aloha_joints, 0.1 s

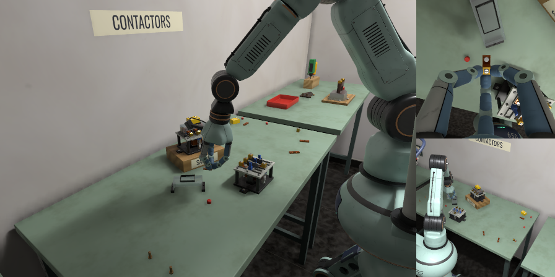R joints -29 21 113 -9 31 138, 413 228 108, 14 5 -99, -20 -98 -8, 5, tips 0 -12 146, 12 8 146, -4 2 145. Torso joints 286. Base. Camera 3 807 512, 54 -74 -41, -81 -58 -3
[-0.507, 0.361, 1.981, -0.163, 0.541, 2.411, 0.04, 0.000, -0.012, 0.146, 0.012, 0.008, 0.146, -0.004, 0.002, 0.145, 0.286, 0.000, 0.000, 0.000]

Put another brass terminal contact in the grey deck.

[-0.494, 0.221, 2.161, -0.202, 0.516, 2.588, 0.00, 0.000, -0.004, 0.142, 0.003, 0.001, 0.140, 0.003, -0.002, 0.140, 0.286, 0.000, 0.000, 0.000]
